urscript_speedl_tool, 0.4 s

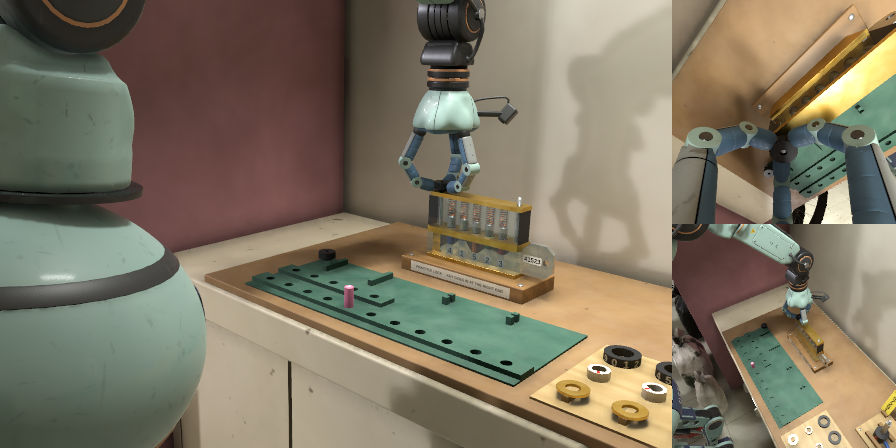R 161 220 1008, 0 100 -1, -49 -1 -87, 19, tips 0 -17 131, 15 4 131, -17 7 131. Base. Camera 341, 0 26 97, 100 -1 0

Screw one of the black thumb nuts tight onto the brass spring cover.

speedl(in_tool([0.000, 0.000, 0.000, 0.00, 0.00, 0.00]), a=5)
rq_move(230)
set_thumb([-0.003, -0.045, 0.031])
set_index([0.066, 0.013, 0.051])
set_middle([-0.060, 0.040, 0.050])
set_base([0.000, 0.000, 0.000])
